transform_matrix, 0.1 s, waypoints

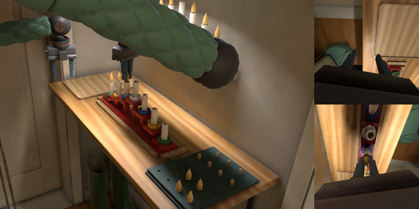R 707 13 170, 0 -1 -100, -100 -6 0, 14. L 644 312 106, 0 0 -100, 88 -48 0, 56. Base. Camera -169 -800 684, 71 53 -47, 62 -78 5
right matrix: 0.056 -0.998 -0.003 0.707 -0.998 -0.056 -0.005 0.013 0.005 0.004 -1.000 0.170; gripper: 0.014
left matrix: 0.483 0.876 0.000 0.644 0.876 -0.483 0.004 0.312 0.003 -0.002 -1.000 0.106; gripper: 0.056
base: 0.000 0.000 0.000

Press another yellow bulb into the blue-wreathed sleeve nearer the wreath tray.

right matrix: 0.064 -0.998 -0.002 0.706 -0.998 -0.064 -0.001 0.012 0.000 0.002 -1.000 0.157; gripper: 0.000
left matrix: 0.483 0.876 -0.005 0.644 0.876 -0.483 -0.003 0.311 -0.005 -0.003 -1.000 0.106
